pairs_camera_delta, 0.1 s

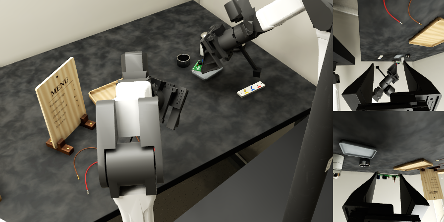R 128 -139 1337, -73 31 62, -39 55 -74, 59. L -9 20 1086, 40 5 91, -85 -34 39, 75. Camera 903, -4 -73 -68

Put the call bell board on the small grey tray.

R: position x=+8 y=-13 z=+24 rotation rx=+0.8 ry=+9.0 rz=+5.6 grip=-10 | L: position x=+0 y=+0 z=+0
